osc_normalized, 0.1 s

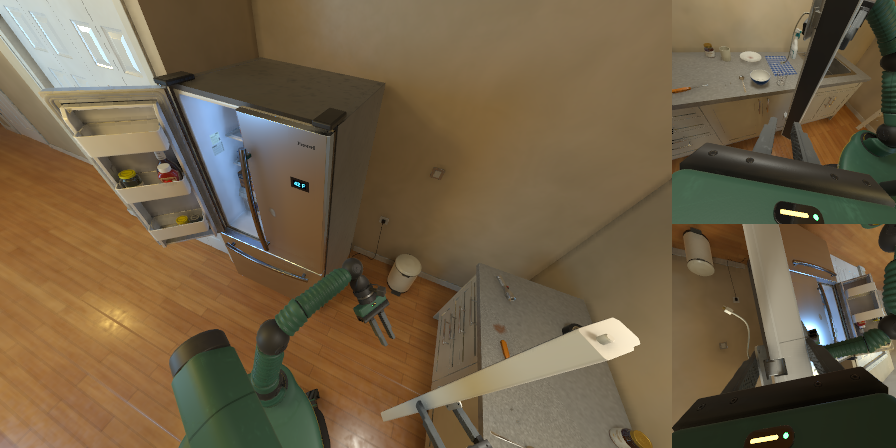R 488 -48 1423, 9 94 -34, -100 10 0, 72. L 479 145 1337, 24 -78 -58, -96 -29 -1, 26. Base. Camera 177 1 2131, 29 63 -72, 94 -34 8

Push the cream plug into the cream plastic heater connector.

[0.000, 0.000, 0.000, 0.000, 0.000, 0.000, -0.13, 0.000, 0.000, 0.000, 0.000, 0.000, 0.000, 0.53, -0.066, 0.060, 0.007]
